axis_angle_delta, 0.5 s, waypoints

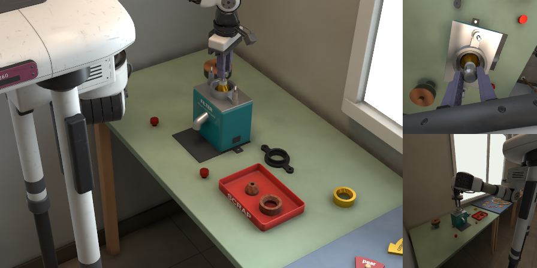R 689 156 226, -1 0 -100, -89 -45 1, 24. Base. Camera -245 -1120 1212, 44 66 -61, 83 -55 2

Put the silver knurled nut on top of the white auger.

position: -0.2 0.0 -0.9; rotation: 0.27 -0.96 0.00 0.5; gripper: 0.0
base: 0.0 0.0 0.0
